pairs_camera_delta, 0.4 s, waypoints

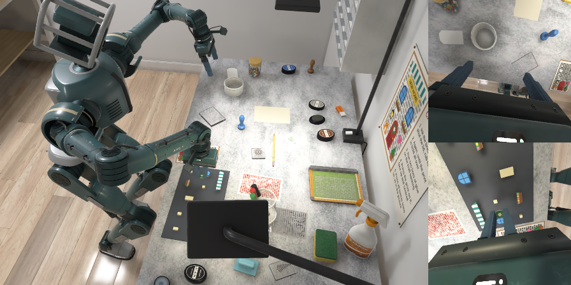R -44 112 1291, 2 68 73, -98 -13 14, 16. L -6 -327 1535, 28 69 67, -17 72 -67, 110. Base. Camera 1086, -2 -68 -73

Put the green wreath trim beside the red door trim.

R: position x=-45 y=-94 z=+86 rotation rx=-0.1 ry=-2.0 rz=-1.3 grip=-5 | L: position x=+0 y=+0 z=+0 | base forward=+0 left=+0 turn_left=+0.0
